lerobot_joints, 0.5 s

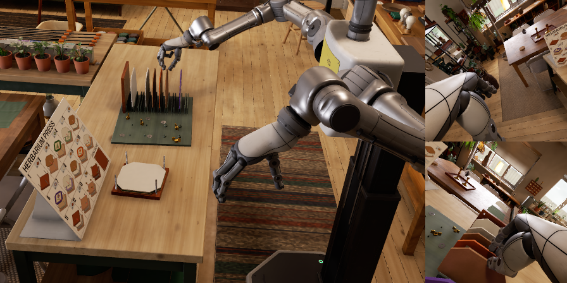R joints 28 85 -50 97 50 -24 44, 652 -569 201, 20 1 -98, 98 2 20, 10, tips 16 38 134, 25 64 136, 6 63 136, -11 44 71. L joints 127 130 -102 99 -87 80 -172, 403 614 514, 0 0 -100, -97 -26 0, 104, tips 9 10 133, 25 -112 135, 6 -113 135, -11 -113 131. Torso joints 832. Base. Camera 507 1358 1107, -3 -83 -55, -100 0 6
{"right_j1.pos": 27.9, "right_j2.pos": 85.2, "right_j3.pos": -50.0, "right_j4.pos": 97.0, "right_j5.pos": 50.1, "right_j6.pos": -23.6, "right_j7.pos": 44.1, "right_grip.pos": 10, "right_thumb_x.pos": 16.4, "right_thumb_y.pos": 37.5, "right_thumb_z.pos": 134.3, "right_index_x.pos": 25.4, "right_index_y.pos": 63.8, "right_index_z.pos": 135.9, "right_middle_x.pos": 6.3, "right_middle_y.pos": 63.5, "right_middle_z.pos": 135.7, "right_ring_x.pos": -11.2, "right_ring_y.pos": 43.7, "right_ring_z.pos": 71.4, "left_j1.pos": 126.6, "left_j2.pos": 130.2, "left_j3.pos": -102.1, "left_j4.pos": 98.9, "left_j5.pos": -87.1, "left_j6.pos": 80.2, "left_j7.pos": -172.3, "left_grip.pos": 100, "left_thumb_x.pos": 8.8, "left_thumb_y.pos": 9.9, "left_thumb_z.pos": 133.1, "left_index_x.pos": 24.9, "left_index_y.pos": -112.4, "left_index_z.pos": 134.9, "left_middle_x.pos": 6.5, "left_middle_y.pos": -112.6, "left_middle_z.pos": 135.3, "left_ring_x.pos": -11.4, "left_ring_y.pos": -113.2, "left_ring_z.pos": 131.3, "t1.pos": 832.0, "forward.pos": 0.0, "left.pos": 0.0, "turn_left.pos": 0.0}

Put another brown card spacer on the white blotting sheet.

{"right_j1.pos": 26.4, "right_j2.pos": 82.8, "right_j3.pos": -49.3, "right_j4.pos": 95.3, "right_j5.pos": 47.0, "right_j6.pos": -23.3, "right_j7.pos": 45.1, "right_grip.pos": 9, "right_thumb_x.pos": 16.8, "right_thumb_y.pos": 38.3, "right_thumb_z.pos": 134.4, "right_index_x.pos": 25.4, "right_index_y.pos": 63.8, "right_index_z.pos": 135.9, "right_middle_x.pos": 6.3, "right_middle_y.pos": 63.5, "right_middle_z.pos": 135.7, "right_ring_x.pos": -11.2, "right_ring_y.pos": 43.7, "right_ring_z.pos": 70.6, "left_j1.pos": 126.6, "left_j2.pos": 130.2, "left_j3.pos": -102.1, "left_j4.pos": 98.9, "left_j5.pos": -87.1, "left_j6.pos": 80.2, "left_j7.pos": -172.3, "left_grip.pos": 100, "left_thumb_x.pos": 8.8, "left_thumb_y.pos": 9.9, "left_thumb_z.pos": 133.1, "left_index_x.pos": 24.9, "left_index_y.pos": -112.5, "left_index_z.pos": 134.8, "left_middle_x.pos": 6.5, "left_middle_y.pos": -112.5, "left_middle_z.pos": 135.3, "left_ring_x.pos": -11.4, "left_ring_y.pos": -113.2, "left_ring_z.pos": 131.3, "t1.pos": 832.0, "forward.pos": 0.2, "left.pos": 0.0, "turn_left.pos": 0.0}
